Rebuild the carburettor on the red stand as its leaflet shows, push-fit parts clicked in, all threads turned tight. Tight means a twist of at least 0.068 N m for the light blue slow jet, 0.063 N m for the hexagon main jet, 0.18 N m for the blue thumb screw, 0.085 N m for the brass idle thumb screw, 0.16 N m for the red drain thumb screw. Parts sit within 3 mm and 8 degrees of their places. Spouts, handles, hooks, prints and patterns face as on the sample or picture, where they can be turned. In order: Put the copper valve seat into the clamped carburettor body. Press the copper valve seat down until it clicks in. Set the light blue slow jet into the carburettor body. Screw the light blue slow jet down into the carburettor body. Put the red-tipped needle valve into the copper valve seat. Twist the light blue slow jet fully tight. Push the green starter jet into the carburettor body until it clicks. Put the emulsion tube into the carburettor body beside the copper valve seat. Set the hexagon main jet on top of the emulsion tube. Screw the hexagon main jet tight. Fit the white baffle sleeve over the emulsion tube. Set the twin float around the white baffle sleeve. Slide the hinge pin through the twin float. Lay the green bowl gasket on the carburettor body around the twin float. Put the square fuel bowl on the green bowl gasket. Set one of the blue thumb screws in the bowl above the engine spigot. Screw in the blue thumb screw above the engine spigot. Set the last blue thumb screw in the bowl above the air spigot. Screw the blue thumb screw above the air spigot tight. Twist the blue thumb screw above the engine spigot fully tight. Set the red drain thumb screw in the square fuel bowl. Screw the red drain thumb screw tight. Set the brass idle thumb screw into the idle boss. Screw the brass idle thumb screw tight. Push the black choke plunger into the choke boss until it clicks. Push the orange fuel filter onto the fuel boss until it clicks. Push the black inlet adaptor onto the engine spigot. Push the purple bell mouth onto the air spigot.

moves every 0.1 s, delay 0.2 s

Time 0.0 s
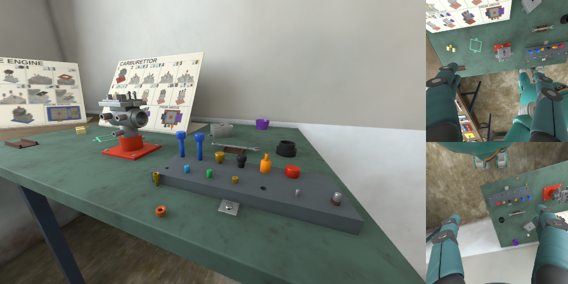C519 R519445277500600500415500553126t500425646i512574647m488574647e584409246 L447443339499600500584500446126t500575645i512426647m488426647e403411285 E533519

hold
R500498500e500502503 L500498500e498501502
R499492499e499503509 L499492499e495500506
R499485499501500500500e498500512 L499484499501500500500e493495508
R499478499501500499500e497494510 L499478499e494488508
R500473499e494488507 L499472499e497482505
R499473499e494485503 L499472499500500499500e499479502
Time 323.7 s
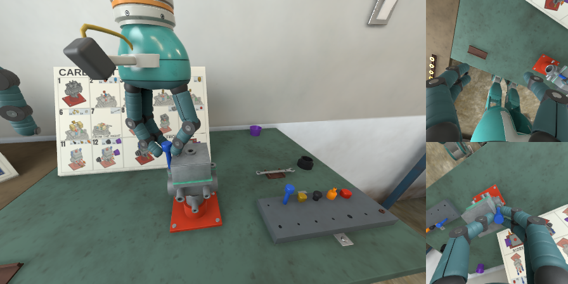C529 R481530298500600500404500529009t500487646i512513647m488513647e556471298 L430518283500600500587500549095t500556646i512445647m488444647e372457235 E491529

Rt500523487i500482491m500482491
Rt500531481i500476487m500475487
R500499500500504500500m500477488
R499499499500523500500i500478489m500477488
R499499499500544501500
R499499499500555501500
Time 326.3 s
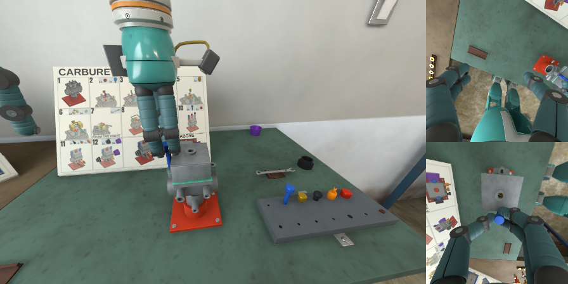C529 R483530299500600500517500401003t500490644i512510645m488511646e558474298 L432517283500600500587500549095t500556646i512445647m488444647e375456235 E491529

R501499498500557500500
R501499498500556500500
R500499498500553500500
R500499498500533501500
hold
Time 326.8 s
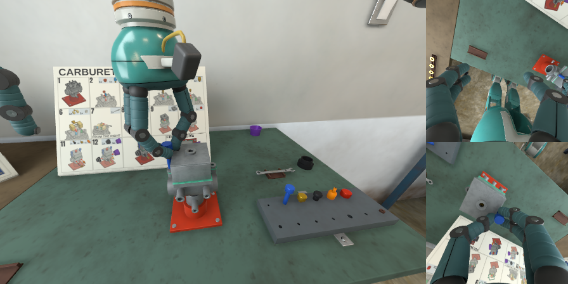C529 R481530299500600500423500436003t500490644i512510645m488511646e556477298 L430518283500600500587500549095t500556646i512445647m488444647e372457235 E491529

R499499499500502500500
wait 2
Rt500522488i500484492m500482491
Rt500508497i500494498m500494498
Rt500499500i500501500m500501500
Rt500498500i500502500m500502500
Rt500498500i500503500m500503500
Rt500497499i500504500m500504500
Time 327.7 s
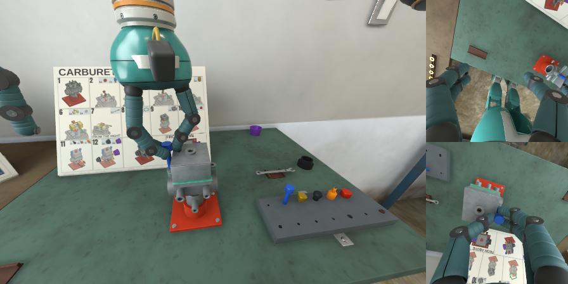C529 R480530299500600500412500453007t500487645i512511646m488512646e556477298 L430518283500600500587500549095t500556646i512445647m488444647e372457235 E491529

Rt500494500i500507500m500507500
Rt500493500i500507500m500507500
Rt500495500m500504500
Rt500498500m500501500
R500500501500496500500
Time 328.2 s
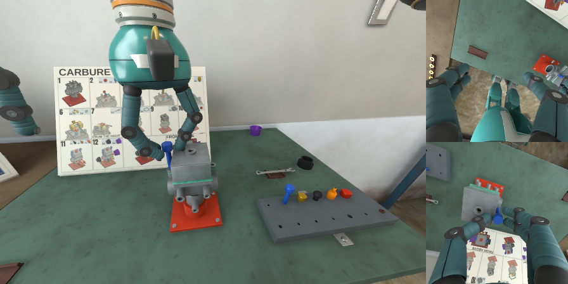C529 R480530299500600500412500452021t500481645i512518646m488519646e556477298 L430518283500600500587500549095t500556646i512445647m488444647e372457235 E491529

R500500501500476500500
R500500501500455500500
R499500501500446500500
R499500501500445499500
R499500500500443499500
